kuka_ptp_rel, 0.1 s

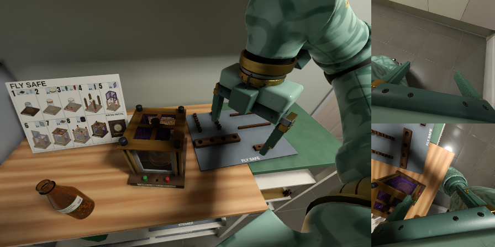R joints 105 58 -58 141 -112 141 110, 280 -227 1134, 1 0 -100, -97 -26 -1, 110. L joints -5 25 -55 39 70 -63 17, -97 336 468, -71 -1 -71, 12 98 -13, 110. Torso joints 312. Base. Head -27 44. Camera 149 -37 1352, 64 -32 -70, -45 -89 0

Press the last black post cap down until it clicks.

R: PTP_REL {A1 0.02, A2 0.16, A3 0.28, A4 0.25, A5 0.30, A6 0.04, A7 0.13}
L: PTP_REL {A1 -0.03, A2 0.02, A3 -0.01, A4 0.06, A5 -0.03, A6 0.02, A7 0.05}
